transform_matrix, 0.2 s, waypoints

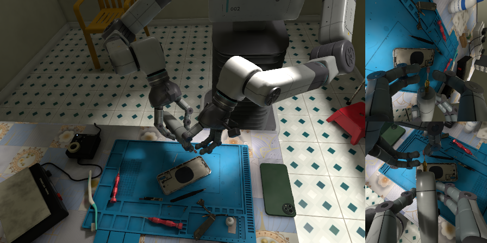R 634 -241 105, 44 33 -84, 60 -80 0, 33, tips 0 -25 145, 12 25 146, -12 25 146. L 701 -190 99, 42 -47 -78, 46 -63 63, 20, tips 0 19 129, 12 -18 131, -12 -18 131. Camera 1077 -134 632, -67 -14 -73, -12 99 -8
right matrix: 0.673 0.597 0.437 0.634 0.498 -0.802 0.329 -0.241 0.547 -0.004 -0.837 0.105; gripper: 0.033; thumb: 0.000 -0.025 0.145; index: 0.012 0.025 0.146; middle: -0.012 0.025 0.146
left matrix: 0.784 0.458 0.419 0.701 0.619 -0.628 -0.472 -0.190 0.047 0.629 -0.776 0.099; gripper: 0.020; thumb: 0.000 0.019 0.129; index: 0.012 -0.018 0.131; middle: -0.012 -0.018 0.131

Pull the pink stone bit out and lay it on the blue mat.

right matrix: 0.673 0.597 0.436 0.634 0.499 -0.802 0.328 -0.241 0.545 -0.004 -0.838 0.106; gripper: 0.018; thumb: 0.000 0.003 0.133; index: 0.012 0.002 0.138; middle: -0.012 0.002 0.139
left matrix: 0.784 0.458 0.419 0.701 0.619 -0.628 -0.472 -0.190 0.046 0.629 -0.776 0.099; gripper: 0.021
